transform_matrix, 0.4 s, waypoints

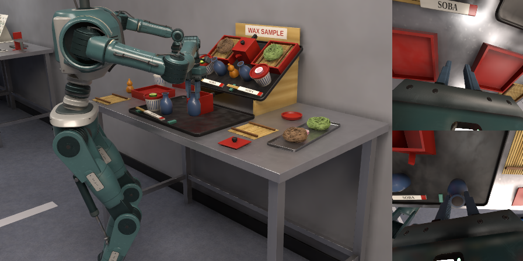R 422 -12 126, 0 1 -100, 77 -64 0, 31. L 391 541 90, -5 5 -100, -79 -61 1, 30. Base. Camera 272 -1805 606, 8 94 -33, 99 -10 -3
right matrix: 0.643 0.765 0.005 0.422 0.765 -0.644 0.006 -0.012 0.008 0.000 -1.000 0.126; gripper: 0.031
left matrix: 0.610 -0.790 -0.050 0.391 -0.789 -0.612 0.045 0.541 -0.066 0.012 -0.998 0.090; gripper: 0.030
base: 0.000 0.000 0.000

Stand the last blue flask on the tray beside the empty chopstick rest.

right matrix: 0.643 0.766 0.003 0.409 0.766 -0.643 0.009 0.015 0.009 -0.003 -1.000 0.118; gripper: 0.025
left matrix: 0.689 -0.725 -0.004 0.422 -0.725 -0.689 0.009 0.608 -0.009 -0.003 -1.000 0.072
